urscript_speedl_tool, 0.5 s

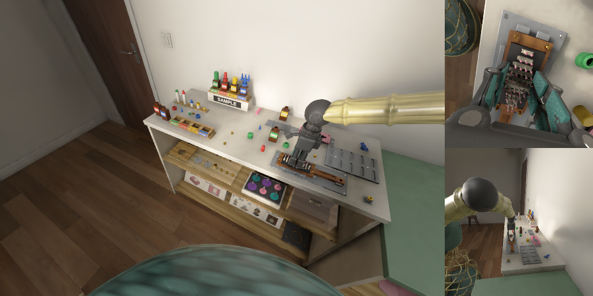R 316 543 471, 0 100 1, 48 -1 88, 43. Base. Head 10 45. Camera 591, 0 71 70, 100 0 0

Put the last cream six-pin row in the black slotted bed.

speedl(in_tool([-0.001, 0.001, 0.015, 0.00, 0.00, 0.00]), a=5)
rq_move(176)
set_base([0.000, 0.000, 0.000])
set_head([0.00, 0.00])
